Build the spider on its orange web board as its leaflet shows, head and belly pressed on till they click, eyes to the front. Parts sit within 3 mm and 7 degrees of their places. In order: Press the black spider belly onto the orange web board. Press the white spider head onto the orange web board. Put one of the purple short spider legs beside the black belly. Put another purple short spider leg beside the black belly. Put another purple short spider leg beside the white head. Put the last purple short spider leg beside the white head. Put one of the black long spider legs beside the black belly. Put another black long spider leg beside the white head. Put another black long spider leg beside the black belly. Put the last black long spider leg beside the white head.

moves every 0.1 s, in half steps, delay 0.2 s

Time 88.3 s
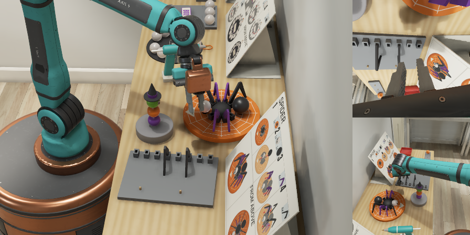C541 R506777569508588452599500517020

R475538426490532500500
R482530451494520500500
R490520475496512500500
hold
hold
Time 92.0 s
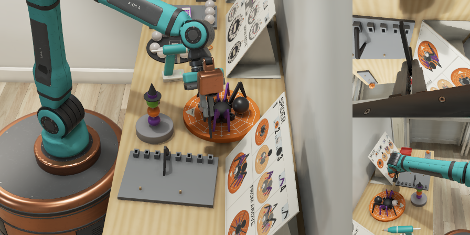C541 R517774565514583446596501526005

R584530593502456501500
R573544577501460498500
R563556562499464497500
R548558546498470496500
R533554529498478496500
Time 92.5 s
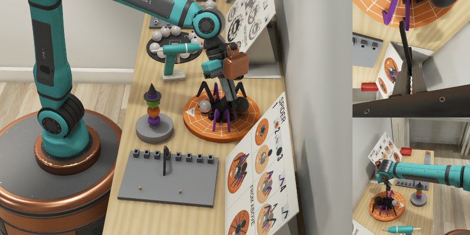C541 R535777585529584454583501555005

R519544518
R508528509
R502516504
R499508501
hold
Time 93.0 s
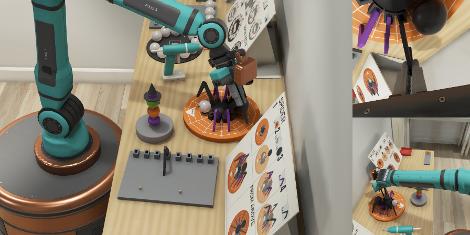C541 R542787591537583458575500566005

hold
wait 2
R499500501
R499502501501500501500
R499506501
R499508501
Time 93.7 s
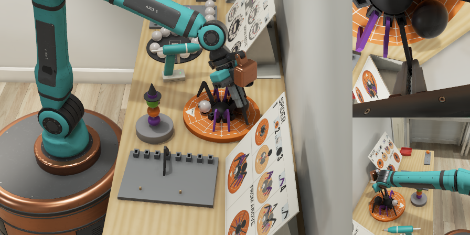C541 R542788591537583458575500567005

R499510501
R499510501
R497512500
R497512500
R499514501
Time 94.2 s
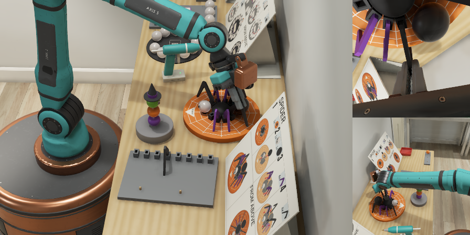C541 R542791591537583459575500567005

R499512501
R499508501
hold
hold
hold
